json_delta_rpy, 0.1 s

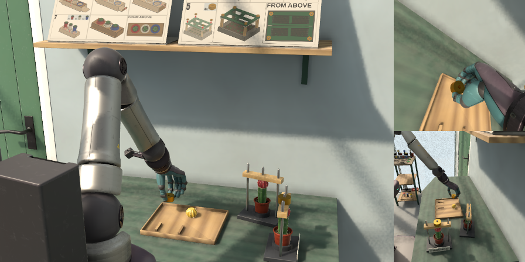R 579 132 68, 0 0 -100, 100 3 0, 28, tips 15 28 123, 21 71 125, 4 70 125, -13 66 122, -27 68 109. Camera -613 -582 739, 85 43 -31, 45 -89 -1

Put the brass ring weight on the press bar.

{"arm": {"position": {"x": 6.4, "y": -16.9, "z": 16.0}, "grip": 0.13}}
